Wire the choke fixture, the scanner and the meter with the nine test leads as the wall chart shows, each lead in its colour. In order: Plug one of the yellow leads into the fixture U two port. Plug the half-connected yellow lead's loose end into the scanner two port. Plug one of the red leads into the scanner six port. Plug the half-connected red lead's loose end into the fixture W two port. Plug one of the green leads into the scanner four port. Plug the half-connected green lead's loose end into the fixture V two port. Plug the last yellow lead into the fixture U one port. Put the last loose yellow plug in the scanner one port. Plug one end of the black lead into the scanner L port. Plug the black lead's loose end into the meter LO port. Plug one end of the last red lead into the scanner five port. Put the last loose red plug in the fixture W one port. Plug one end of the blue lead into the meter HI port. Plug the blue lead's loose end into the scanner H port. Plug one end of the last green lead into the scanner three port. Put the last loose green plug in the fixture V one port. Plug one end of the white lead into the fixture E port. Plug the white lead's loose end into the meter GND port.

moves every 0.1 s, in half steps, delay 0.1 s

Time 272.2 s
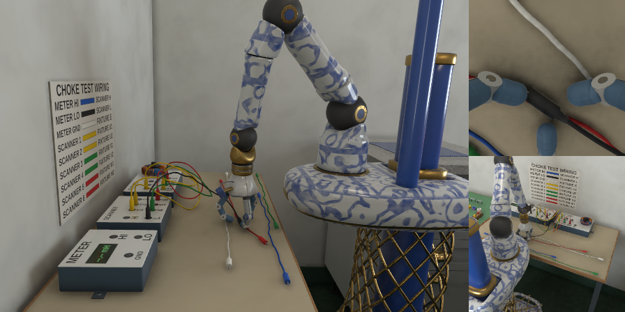C512 R503601490499600501466499594037t500474633i523513633m477514632e525460479

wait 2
Rt500499500
hold
Rt500502500i498499500m502499500
R501502503498502499500t500505500i496497500m504498500
R501506503496504496500
R501506503497506492500t500501500i496497500m504498500
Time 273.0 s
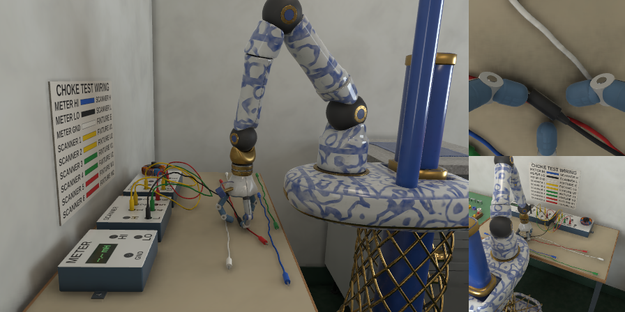C512 R503601490500600500467500594033t500476632i521512633m479512632e524460480

R498506504503506490500t500498501i496498500m504498500
R499506502504504488500i495498500m504498500
R499506502504504488500t500497502i495498500m504498500
R499504502503502490500i496498500m504497500
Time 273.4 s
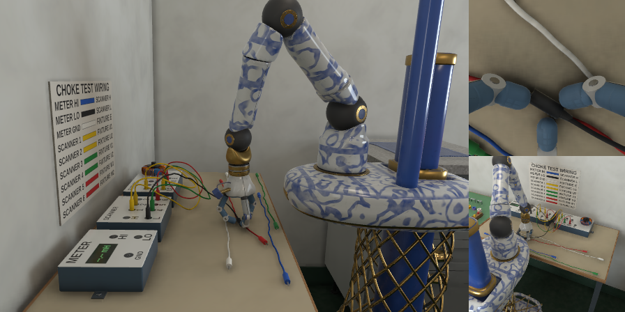C512 R503602490508600500470502595026t500476631i516509633m483510632e524464473

R499504502503500495500i496497500m504497500
R499504502502500496500i500499500m504497500
R502504501502500496500m504498500
Rm504498500
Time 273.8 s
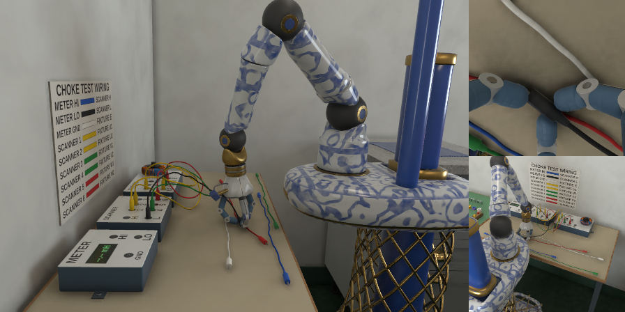C512 R503602491512599501471503596021t500475631i514507633m487507633e524465470

Rt500501502i498499499m500500499
R499496502i497499499
R500486500
R500478500
